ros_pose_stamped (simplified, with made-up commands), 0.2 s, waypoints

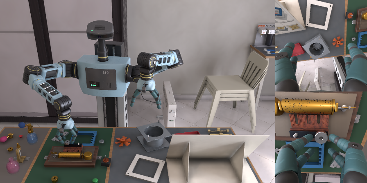R 493 -81 883, 0 0 -100, 20 -98 0, 33, tips 19 -25 131, 19 25 132, -19 24 131, -19 -24 131. L 452 332 1122, 0 0 -100, 0 -100 0, 112, tips 19 66 131, 19 -66 131, -19 -66 131, -19 66 131. Base. Camera 1536 478 1733, -88 -15 -45, -17 99 0
right_pose: {position: {x: 0.4926, y: -0.0807, z: 0.8827}, orientation: {x: -0.995, y: -0.101, z: 0.000, w: 0.000}}
right_gripper: {position: 0.0332}
right_thumb: {thumb_x: 0.0191, thumb_y: -0.0248, thumb_z: 0.1310}
right_index: {index_x: 0.0186, index_y: 0.0246, index_z: 0.1315}
right_middle: {middle_x: -0.0186, middle_y: 0.0240, middle_z: 0.1311}
right_ring: {ring_x: -0.0186, ring_y: -0.0239, ring_z: 0.1310}
left_pose: {position: {x: 0.4523, y: 0.3318, z: 1.1222}, orientation: {x: 1.000, y: 0.000, z: -0.001, w: 0.001}}
left_gripper: {position: 0.1117}
left_thumb: {thumb_x: 0.0186, thumb_y: 0.0661, thumb_z: 0.1311}
left_index: {index_x: 0.0186, index_y: -0.0661, index_z: 0.1310}
left_middle: {middle_x: -0.0186, middle_y: -0.0661, middle_z: 0.1310}
left_ring: {ring_x: -0.0186, ring_y: 0.0661, ring_z: 0.1310}
base: {forward: 0.0000, left: 0.0000, turn_left: 0.000}

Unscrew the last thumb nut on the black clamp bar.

right_pose: {position: {x: 0.4931, y: -0.0699, z: 0.8822}, orientation: {x: -0.980, y: 0.199, z: -0.004, w: 0.002}}
right_gripper: {position: 0.0330}
right_thumb: {thumb_x: 0.0191, thumb_y: -0.0247, thumb_z: 0.1310}
right_index: {index_x: 0.0186, index_y: 0.0245, index_z: 0.1316}
right_middle: {middle_x: -0.0186, middle_y: 0.0233, middle_z: 0.1311}
right_ring: {ring_x: -0.0186, ring_y: -0.0234, ring_z: 0.1310}
left_pose: {position: {x: 0.4523, y: 0.3316, z: 1.1225}, orientation: {x: 1.000, y: 0.000, z: 0.000, w: 0.001}}
base: {forward: 0.0001, left: 0.0000, turn_left: 0.000}
